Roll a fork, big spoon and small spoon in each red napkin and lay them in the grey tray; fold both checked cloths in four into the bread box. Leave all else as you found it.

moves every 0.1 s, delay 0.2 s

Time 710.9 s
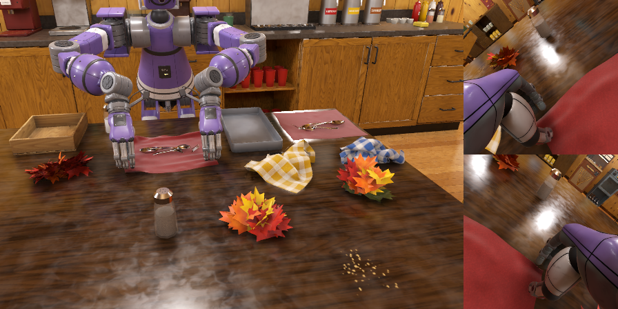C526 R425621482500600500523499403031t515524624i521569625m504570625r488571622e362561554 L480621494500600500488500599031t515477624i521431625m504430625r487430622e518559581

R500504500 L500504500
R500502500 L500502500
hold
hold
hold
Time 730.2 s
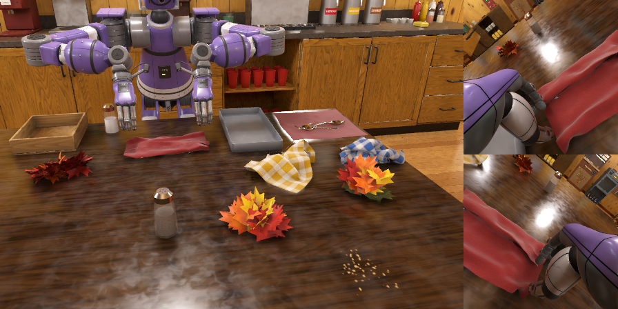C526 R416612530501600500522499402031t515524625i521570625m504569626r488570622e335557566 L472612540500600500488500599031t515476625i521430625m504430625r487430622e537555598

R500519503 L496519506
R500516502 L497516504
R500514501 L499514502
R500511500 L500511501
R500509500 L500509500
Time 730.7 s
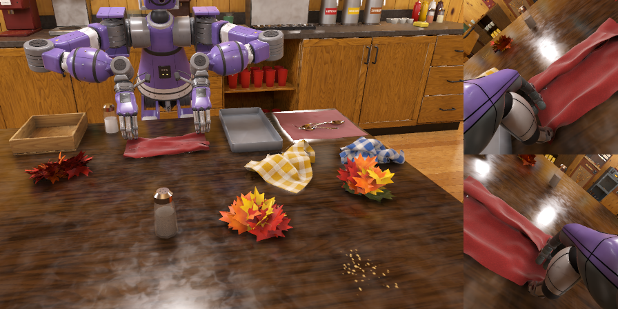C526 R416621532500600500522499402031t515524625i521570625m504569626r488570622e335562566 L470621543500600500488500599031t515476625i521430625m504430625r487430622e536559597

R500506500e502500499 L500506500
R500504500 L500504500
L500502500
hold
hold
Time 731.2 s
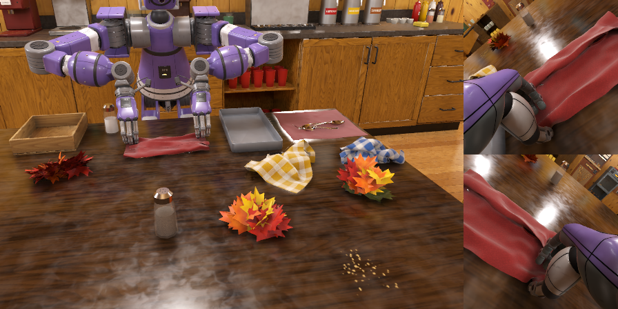C526 R416624532500600500522499402031t515524625i521570625m504569626r488570622e336563566 L470624543500600500488500599031t515476625i521430625m504430625r487430622e536562597

hold
R500501500
R500502500 L500501500
R500503500 L500503500
R500503500 L500504500
R500503500 L500503500
L500502500
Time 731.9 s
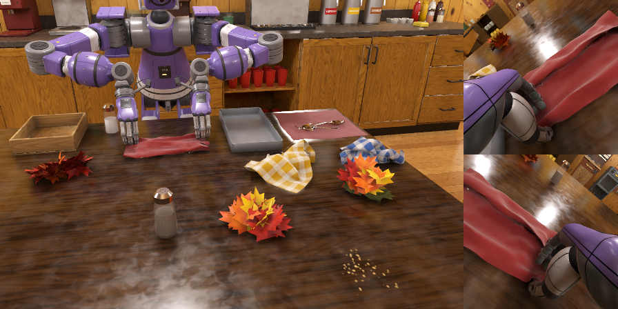C526 R416625532501600500522499402031t515524625i521570625m504569626r488570622e336564566 L470625543500600500488500599031t515476625i521430625m504430625r487430622e536562597

Rm501501500
R500502500t500500499
hold
Rm500501500
hold
R500502501 L500502500t500501499
R500503501 L500503500
R500503500t500500501m500502500
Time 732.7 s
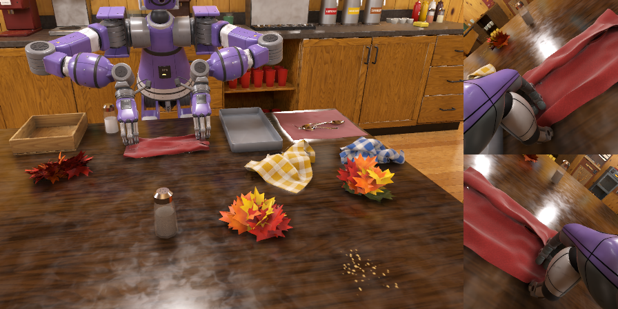C526 R416626532501600499522499402031t515524624i521570625m504569625r488570622e336564566 L470626543500600500488500599031t515476625i521430625m504430625r487430622e536563597

Rt500501501i500498500m500499500r500498500 L500503500t500498500i500502500m500501500r500502500
Rt500503500i500497500r500494500 Lt500494500i500503500r500505500
R500504500t501512497i500493498m500496499r500494500 L500504500t501486497i500507498m500504499
Rt502518495i500490497m500494498r500495500 Lt502479494i500511497m500506498r500504500
R500503499t502518495i500491498r500497500 Lt502481495m500506499r500503500
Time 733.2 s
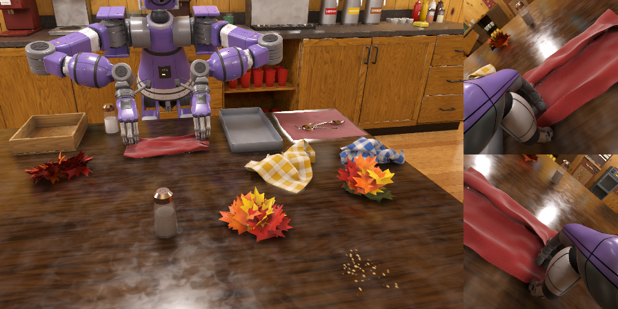C526 R416626532501600500522499402028t515525624i521568625m504569625r488567622e336564566 L470626543500600499488501599029t515475624i521432625m504431625r487433622e536563597

Rt501512497i500494499m500496500 Li500506499r500503500
R500502501t500504500m500497501r500497500 Lt500497500m500502500r500503500
Rt500498501i500499500m500498501r500497500 L500503501t499503502i500501501m500501501r500504500
R500503501t499496502i500500501r500496500 L500504501t499505502i500500501
Rt499495502i500501501r500497500 Lt499506502i500499501r500503500
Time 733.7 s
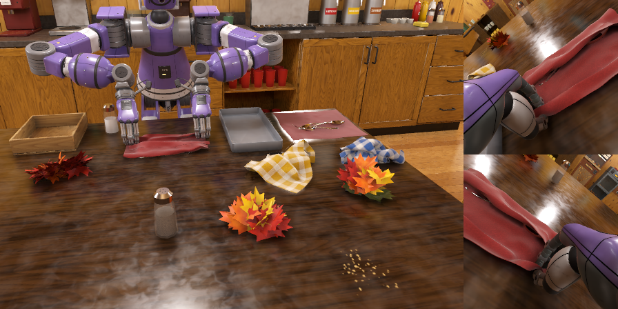C526 R416626532501600499522499402003t516542621i521558623m504562623r488562622e336565566 L470626543501600499488501599002t517456620i521441623m504438623r487438622e536563597

R499504500t499495502i500502501 Lt499506502i500498501m500500501r500503500
Rt499493502i500504502m500501502r500498500 Lt500505502
R499504501t499492502 Lt500504501i500497501m500499501r500501500
Ri500505502m500502502r500501500 Lt500505501m500498501r500498500
R500504501t500494501i500505501m500503501r500505500 Lt500507502i500496502m500497502r500495500
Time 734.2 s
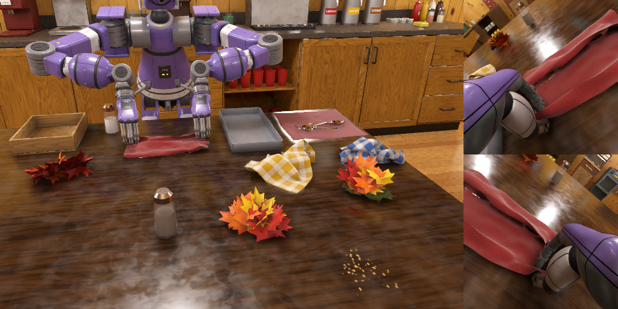C526 R416626531501600499522499402008t516537623i521558624m504561624r488558622e336565566 L470626543500600499488501599008t515463622i521441624m504439624r487442622e536563597

R500504500t500495501i500505501m500504501r500508500 Lt500507502i500495502m500496501r500493500
Rt500495501i500505501 L500504501t500507502i500494502
Rt500495502i500505501m500504501 Lt499507502i500494501m500496501
R499503500t500497501i500502501m500502501r500498500 L500504500t500504501i500496501m500498501r500502500
Rt500497501i500502501m500500501r500498500 Lt499504501m500500501r500501500
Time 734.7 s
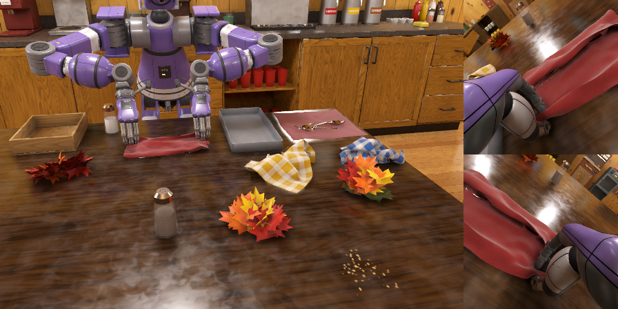C526 R416626532501600499522499402015t515533623i521561625m504563625r488565622e336565566 L470626543500600499488501599014t515466623i521439625m504437624r487435622e536563597

Lt500500501i500500501r500505500
Rt500497501 Lt500495499i500502500m500501500
Rt500500501i500499500m500498500r500499500 L501504501t501489497i500505498m500502499r500504500
Rt500504499i500496499r500494500 Lt501484495i500508497m500504498r500503500
Rt501511497i500493498m500497499 Lt501489496m500503499
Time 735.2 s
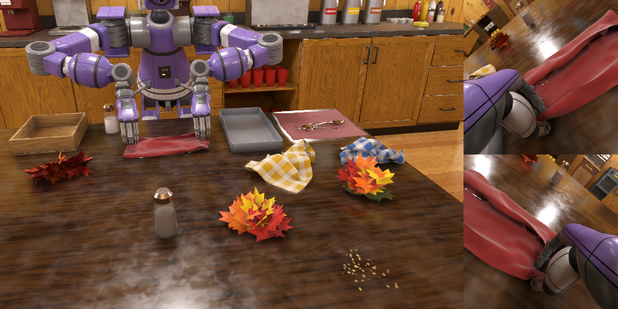C526 R416626531501600499522499402017t515531624i521563626m504563625r488563622e336565566 L470626543500600499488501599014t515467624i521438625m504437625r487439622e536563597

Rt501512496i500492498m500497499r500495500 Li500504499
Rt501508498i500496499 L500503500t500497499
R500503501t500502499 Lt500498500i500503500
Rt500501500i500499500r500499500 L500504501t500498500i500502500
Rt499499501i500500501m500500501 Lt500499500i500501500m500500501r500501500
R500504500r500499500 Lt500498500i500502500m500501501
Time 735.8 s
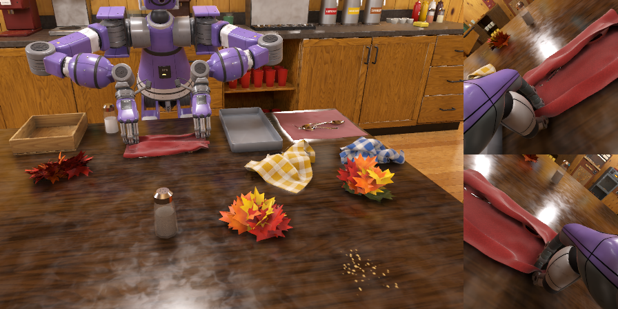C526 R416626532501600499522499402003t516539622i521556624m504559624r488557622e336565566 L470626543500600499488501599001t516458622i521443624m504440624r487442622e536563597

Rt500505498i500497499m500498500r500498500 Lt500496499i500503500
R500504501t501509497i500496498m500497499 Lt501493498i500504499m500502500r500501500
Rr500498500 Lt501488495i500508498m500504499r500502500
R499503501t501511496i500494498m500497499 L500504501t501487495
Rt502514494i500492497m500496499 Lt502487494i499509497
Rt502515494 Lt502486494m500504499r500501500
R500504501 Li499509497
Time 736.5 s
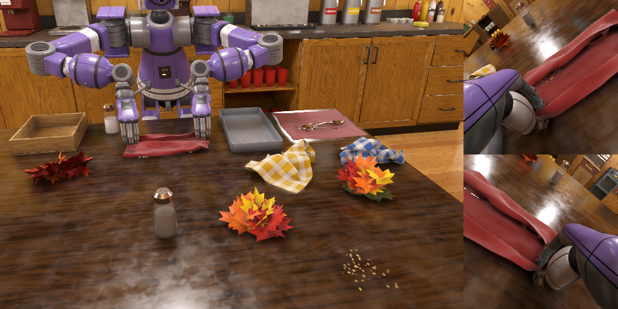C526 R416626532501600499522499402001t516541622i521555624m504557624r488554622e336565566 L470626543500600499488501599000t516457622i521444624m504442624r487445622e536563597

L500504501
Ri499491497m500496499 Lr500501500
Lt502485494i500510497
Rr500499500 Lm501504499
hold
Rt502516494 Lm500505498r500501500
Li499510496
Rm500496499 Lt502484493
R499504500i499490496m500495498r500499500
hold
R499502500 L500503501
R499501500 L501502500
R500498498 L501499499
R500494497501500501500 L501495498
